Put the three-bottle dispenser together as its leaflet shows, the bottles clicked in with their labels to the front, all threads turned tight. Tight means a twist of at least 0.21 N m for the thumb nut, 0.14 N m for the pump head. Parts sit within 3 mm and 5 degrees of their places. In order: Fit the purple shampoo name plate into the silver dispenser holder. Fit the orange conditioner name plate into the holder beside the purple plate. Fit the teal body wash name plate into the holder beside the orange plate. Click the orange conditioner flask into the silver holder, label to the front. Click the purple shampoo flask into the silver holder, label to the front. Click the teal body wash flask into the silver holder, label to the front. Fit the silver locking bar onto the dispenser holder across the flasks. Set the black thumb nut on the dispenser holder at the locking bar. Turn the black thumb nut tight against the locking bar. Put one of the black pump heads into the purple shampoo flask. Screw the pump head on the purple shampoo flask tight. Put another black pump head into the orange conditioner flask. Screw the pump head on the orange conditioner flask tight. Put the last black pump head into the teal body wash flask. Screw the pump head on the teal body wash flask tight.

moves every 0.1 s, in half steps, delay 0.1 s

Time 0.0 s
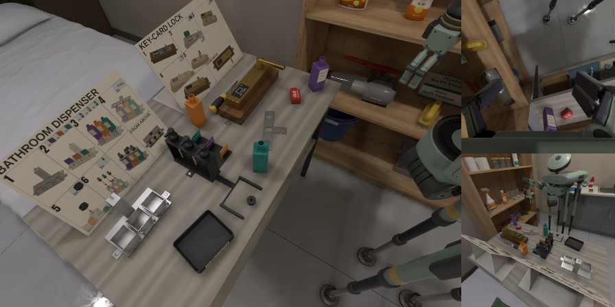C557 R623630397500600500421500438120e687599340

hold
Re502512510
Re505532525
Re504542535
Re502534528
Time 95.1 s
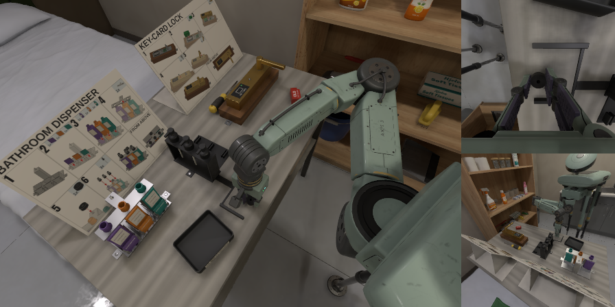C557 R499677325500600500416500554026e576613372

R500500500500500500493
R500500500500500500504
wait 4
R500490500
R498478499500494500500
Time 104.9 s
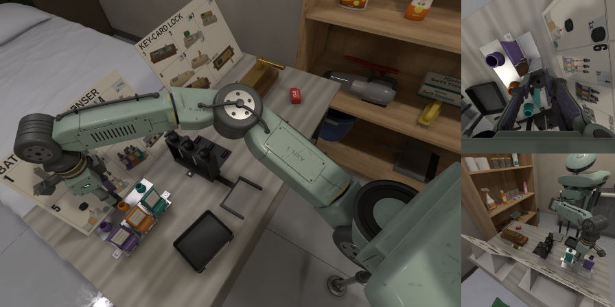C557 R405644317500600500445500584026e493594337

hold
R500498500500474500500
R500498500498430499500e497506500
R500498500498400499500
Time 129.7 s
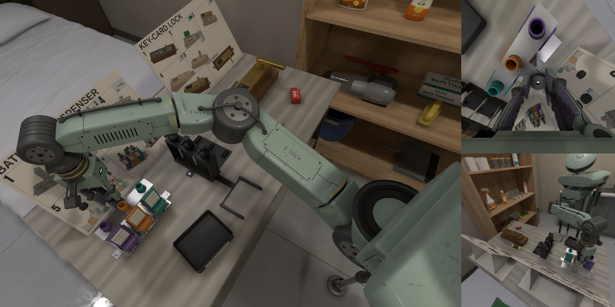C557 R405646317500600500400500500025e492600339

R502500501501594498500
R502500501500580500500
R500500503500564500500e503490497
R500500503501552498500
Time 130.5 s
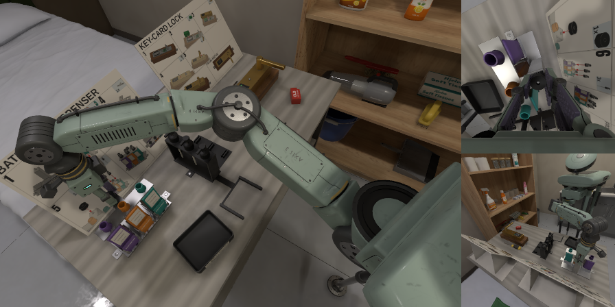C557 R405646317500600500439500580025e492596337

hold
hold
R503500503501502498510
R503500503501502498508
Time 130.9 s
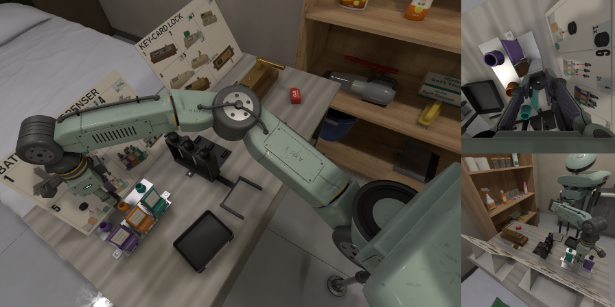C557 R405646317500600500440500580025e492596337

hold
hold
hold
hold
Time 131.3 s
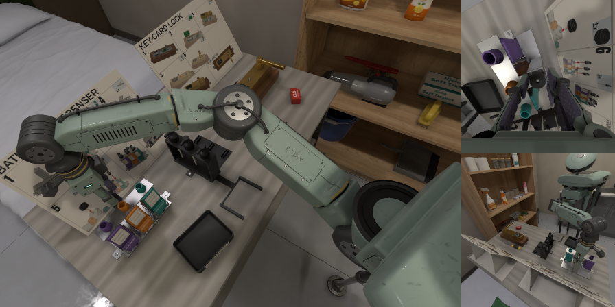C557 R406646317500600500441500581034e493596337

R498490499
R502478501500498500500
R512464508500482500500
R528458516500464500512
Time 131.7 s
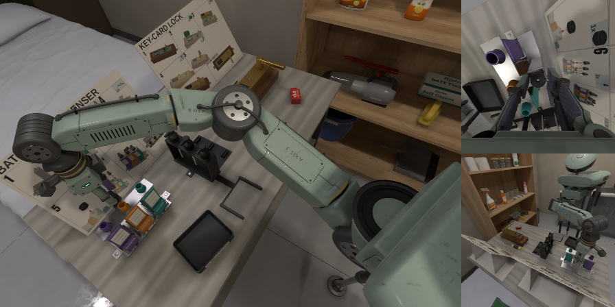C557 R405643317500600500440500580034e492596337

R543464524500444500500e539480531
R552476531500426500500e549484542
R552486531498420499500e547494543
R549490529498420499500e542502541
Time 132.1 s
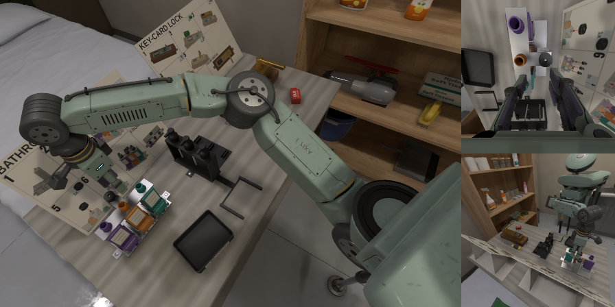C557 R414636322500600500413500549046e500592343

R546492526500418500500e540504537
R545492525500418500500
R543494524500418497500
R540494524500418497500
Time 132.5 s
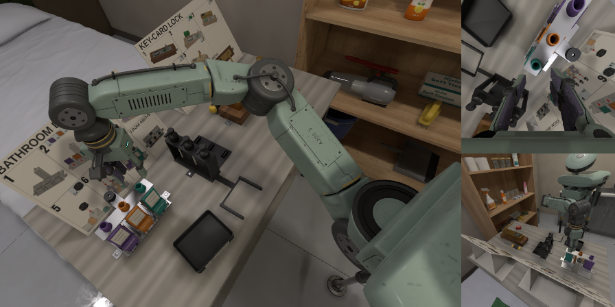C557 R425634328499600500401499490046e510593352

R539494522500418500500e532512527
R539496522498420499500e532510524
R539496522500420497500e530514523
R539496522501418498500e530518523
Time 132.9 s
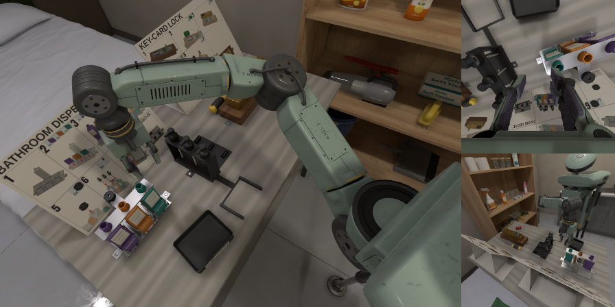C557 R433632333500600500425500434046e517596358

R540496524500418500500e532520524
R541496522498420499500e530520523
R541498522500418497500e536510520
R540498524501418498500e544492514
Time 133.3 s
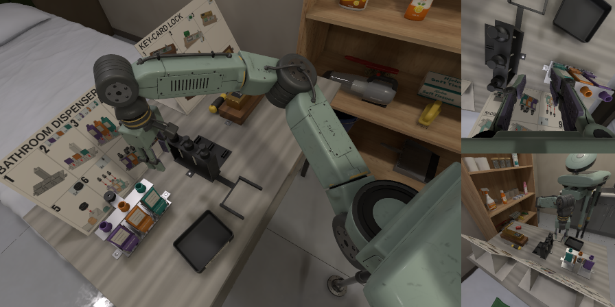C557 R442632338500600500478500403046e524600363

R543496524500418500500e545498515
R546496526500418500500e551494514
R549500529500418500500e551500514
R552502529500420497500e555500513
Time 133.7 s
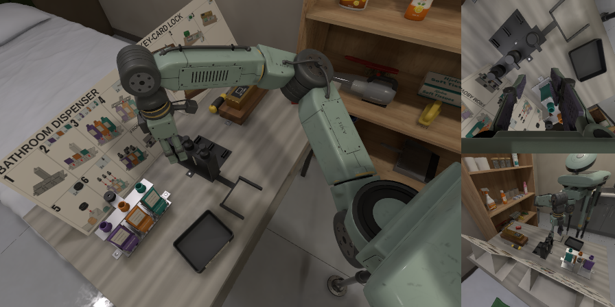C557 R452631343500600500539500408046e534599367

R551506530500430497500e553500511
R548508527500440500500e551506512
R534512519500456500500e539504507
R519514511498474499500e527490499
